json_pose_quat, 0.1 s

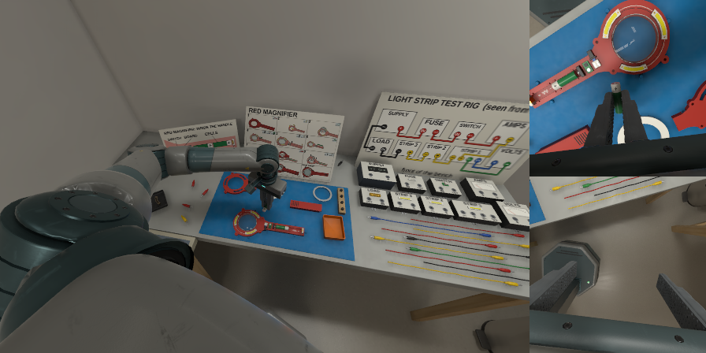R 449 -426 430, 0 0 -100, 0 -100 0, 128. L 489 275 55, 0 0 -100, -4 100 0, 13. Base. Head 33 50. Camera 119 42 755, 54 35 -77, 55 -84 0
{"right": {"position": [0.449, -0.426, 0.430], "rotation": [0.001, -1.000, 0.000, 0.001], "gripper": 0.128}, "left": {"position": [0.489, 0.275, 0.055], "rotation": [0.000, -0.019, 1.000, -0.001], "gripper": 0.013}, "base": [0.000, 0.000, 0.000], "head": [0.580, 0.872]}

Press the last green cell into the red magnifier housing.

{"left": {"position": [0.486, 0.237, 0.055], "rotation": [0.000, -0.271, 0.963, 0.000], "gripper": 0.008}, "head": [0.578, 0.872]}
